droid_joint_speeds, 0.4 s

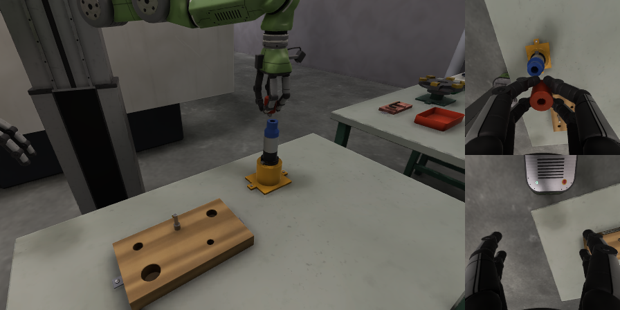R joints -21 -44 84 66 50 -134 -19, 381 -79 239, 0 0 -100, 0 100 0, 126, tips 18 -74 147, 18 74 147, -18 74 147, -18 -74 147. L joints 53 -10 91 16 42 -121 174, 350 559 266, 0 -1 -100, 100 9 0, 4, tips 19 8 145, 18 -12 145, -18 -12 145, -18 9 146. Torso joints 823. Base. Camera 932 268 497, -82 26 -51, 30 95 -1

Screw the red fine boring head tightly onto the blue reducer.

[0.00, 0.00, 0.00, 0.00, 0.00, 0.00, 0.00, 0.00, 0.000, 0.000, 0.000, 0.000, 0.000, 0.000, 0.000, 0.000, 0.000, 0.000, 0.000, 0.000, 0.12, 0.06, -0.09, -0.01, -0.04, 0.08, -0.11, 1.00, 0.000, 0.000, 0.000, 0.000, 0.000, 0.000, 0.000, 0.000, 0.000, 0.000, 0.000, 0.000, 0.000, 0.000, 0.000, 0.000]
